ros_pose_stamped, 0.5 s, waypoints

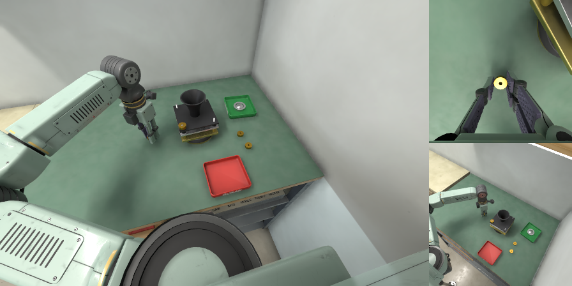R 689 99 40, 0 0 -100, -61 -79 0, 24. Base. Head -15 52. Camera 229 -20 520, 60 -16 -79, -26 -96 0
pose: {position: {x: 0.6888, y: 0.0992, z: 0.0401}, orientation: {x: 0.946, y: -0.325, z: 0.001, w: 0.000}}
gripper: {position: 0.0239}
base: {forward: 0.0000, left: 0.0000, turn_left: 0.000}
head: {pan: -0.266, tilt: 0.905}

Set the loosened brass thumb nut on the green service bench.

pose: {position: {x: 0.6887, y: 0.0998, z: 0.0206}, orientation: {x: 0.944, y: -0.331, z: 0.001, w: 0.001}}
gripper: {position: 0.0381}
base: {forward: -0.0001, left: 0.0000, turn_left: 0.000}
